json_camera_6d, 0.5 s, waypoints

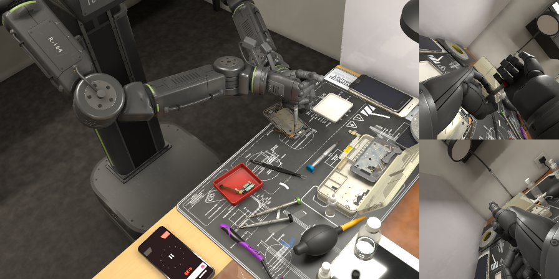R 240 -138 894, 94 -29 19, 34 66 -67, 0, tips 46 84 65, 19 39 47, 4 38 45, -11 35 39, -24 37 53. L 195 -66 932, -24 75 -62, -97 -11 24, 0, tips 16 -29 91, 17 -44 91, 5 -37 53, -8 -35 48, -18 -33 44. Base. Camera 763, -11 -65 -75
{"right": {"position": [0.240, -0.138, 0.894], "rotation": [-0.069, -0.689, -0.721, 0.339, 0.664, -0.667], "gripper": 0.000, "thumb": [0.046, 0.084, 0.065], "index": [0.019, 0.039, 0.047], "middle": [0.004, 0.038, 0.045], "ring": [-0.011, 0.035, 0.039], "little": [-0.024, 0.037, 0.053]}, "left": {"position": [0.195, -0.066, 0.932], "rotation": [-0.114, -0.654, -0.748, -0.965, -0.106, 0.240], "gripper": 0.000, "thumb": [0.016, -0.029, 0.091], "index": [0.017, -0.044, 0.091], "middle": [0.005, -0.037, 0.053], "ring": [-0.008, -0.035, 0.048], "little": [-0.018, -0.033, 0.044]}, "base": [0.000, 0.000, 0.000]}

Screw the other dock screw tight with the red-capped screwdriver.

{"right": {"position": [0.240, -0.138, 0.894], "rotation": [-0.072, -0.687, -0.723, 0.336, 0.666, -0.666], "gripper": 0.000, "thumb": [0.046, 0.084, 0.065], "index": [0.020, 0.041, 0.047], "middle": [0.004, 0.040, 0.044], "ring": [-0.011, 0.037, 0.039], "little": [-0.024, 0.037, 0.053]}, "left": {"position": [0.195, -0.065, 0.934], "rotation": [-0.115, -0.651, -0.750, -0.962, -0.115, 0.246], "gripper": 0.000, "thumb": [0.016, -0.035, 0.087], "index": [0.018, -0.039, 0.088], "middle": [0.005, -0.037, 0.054], "ring": [-0.008, -0.035, 0.048], "little": [-0.018, -0.033, 0.044]}, "base": [0.000, 0.000, 0.000]}
